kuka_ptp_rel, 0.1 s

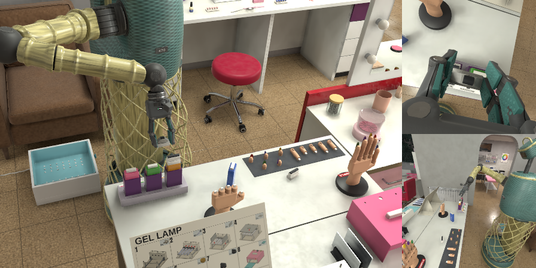R joints 115 55 62 128 69 73 87, 678 -222 256, 46 -8 -89, -18 -98 0, 49. Torso joints 759. Camera 1765 -725 1258, -66 40 -63, 49 87 5

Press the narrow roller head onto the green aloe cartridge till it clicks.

PTP_REL {A1 -0.87, A2 1.10, A3 -1.13, A4 0.30, A5 -1.93, A6 -0.94, A7 -0.02}
GRIP(39.1)
